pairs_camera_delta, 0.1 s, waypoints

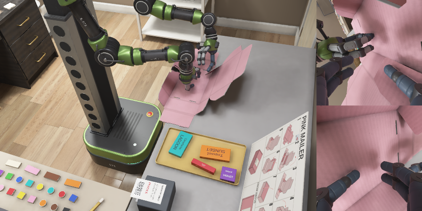R 179 -124 1516, 37 16 91, 37 -93 1, 35, tips 0 -25 144, 12 28 146, -12 28 146. L 235 -198 1520, -29 92 -28, 60 40 69, 52, tips 0 34 145, 12 -35 147, -12 -34 147. Base. Camera 1096, -9 -66 -75

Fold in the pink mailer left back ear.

R: position x=-2 y=+10 z=+10 rotation rx=+0.4 ry=+0.1 rz=-0.1 grip=+36 thumb thumb_x=+0 thumb_y=-37 thumb_z=+1 index index_x=+0 index_y=+0 index_z=+0 middle middle_x=+0 middle_y=+0 middle_z=+0 | L: position x=+3 y=-1 z=+1 rotation rx=-0.2 ry=-0.4 rz=+0.0 grip=+1 thumb thumb_x=+0 thumb_y=+0 thumb_z=+0 index index_x=+0 index_y=+0 index_z=+0 middle middle_x=+0 middle_y=+0 middle_z=+0 | base forward=+1 left=+0 turn_left=+0.0
